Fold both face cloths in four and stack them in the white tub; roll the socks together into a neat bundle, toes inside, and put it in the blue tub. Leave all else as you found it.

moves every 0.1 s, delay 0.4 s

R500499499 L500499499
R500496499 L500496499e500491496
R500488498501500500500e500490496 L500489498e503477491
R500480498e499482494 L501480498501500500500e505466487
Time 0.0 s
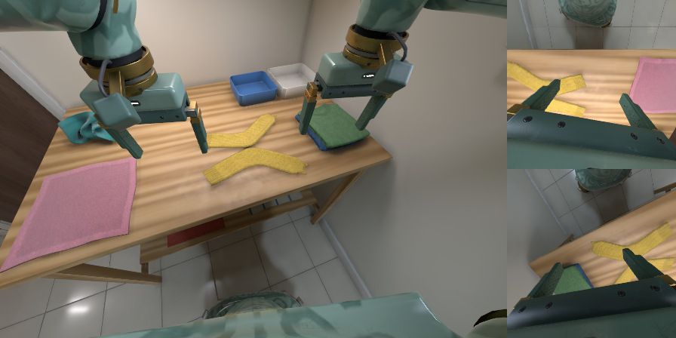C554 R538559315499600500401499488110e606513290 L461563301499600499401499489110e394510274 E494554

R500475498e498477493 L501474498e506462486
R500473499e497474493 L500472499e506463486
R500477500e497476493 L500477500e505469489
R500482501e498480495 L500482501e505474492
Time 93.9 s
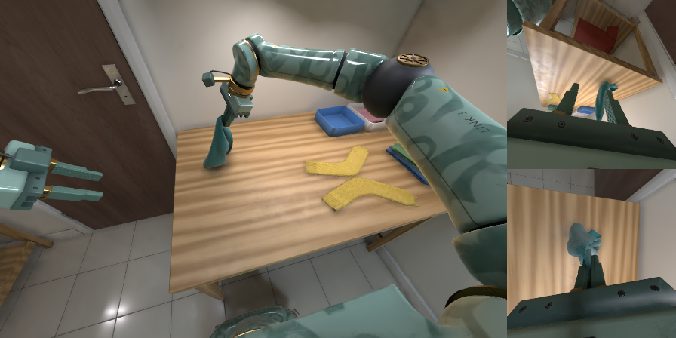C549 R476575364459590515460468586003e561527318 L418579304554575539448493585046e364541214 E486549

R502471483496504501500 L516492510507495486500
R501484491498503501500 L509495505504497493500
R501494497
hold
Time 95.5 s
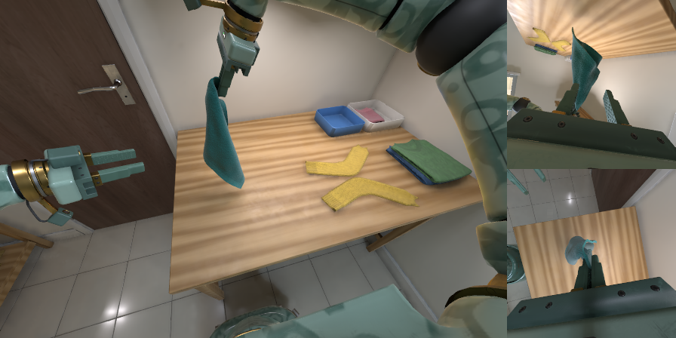C549 R479548349459591510475479595003e566514314 L435572314569535564432500574046e364546215 E486549

hold
hold
hold
hold
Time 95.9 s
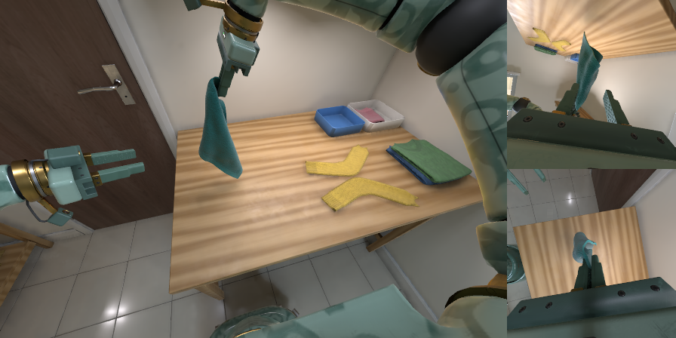C549 R479548349459591510475479595003e566514314 L435572314569535563432500574046e364546215 E486549

hold
hold
hold
hold
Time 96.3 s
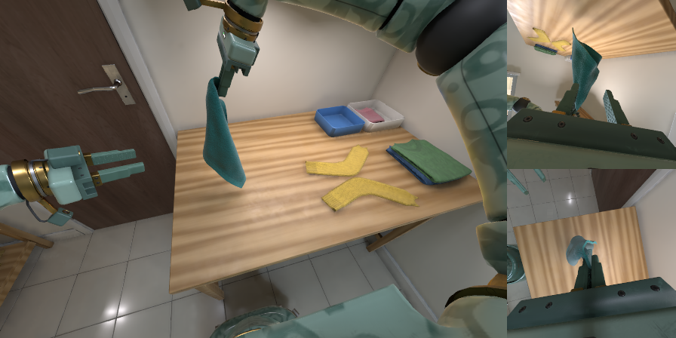C549 R479548349459591510475479595003e566514314 L435572314569535563432500574046e364546215 E486549

hold
hold
hold
hold
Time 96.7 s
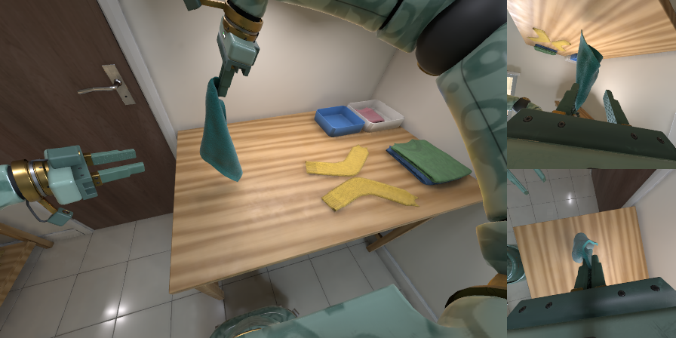C549 R479548349459591510475479595003e566514314 L435572314569535563432500574046e364546215 E486549

hold
hold
hold
hold
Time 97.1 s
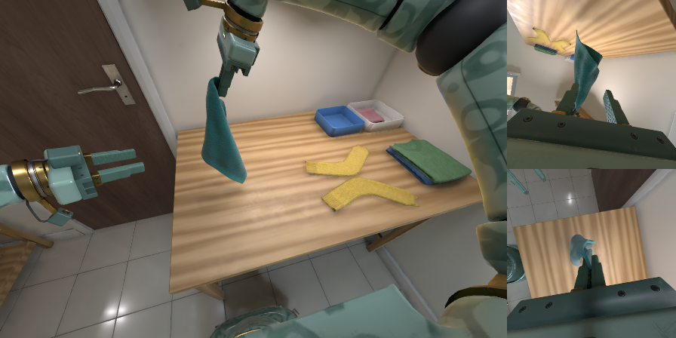C549 R479548349459591510475479595003e566514314 L435572314569535563432500574046e364546215 E486549

hold
hold
hold
hold
